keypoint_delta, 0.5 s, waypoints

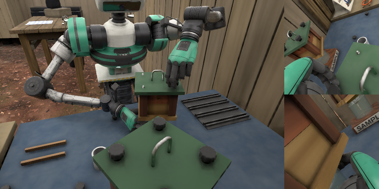R 48 454 559, 97 21 13, 13 0 -99, 79, tips 15 -3 124, 24 91 126, 6 91 125, -10 43 56, -22 42 51. L 108 257 512, 1 100 0, 51 0 86, 19, tips 15 -27 124, 24 -60 126, 6 -62 125, -9 -41 58, -21 -41 53. Base. Camera 513, 0 51 86, 100 0 0

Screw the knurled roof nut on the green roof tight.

R500500500502501484498501514t501536498i499483500m500483498r500499500l501499501 L502501503503500463494500533t501485496i498510497m500507497r499499499l500499498 B500500500
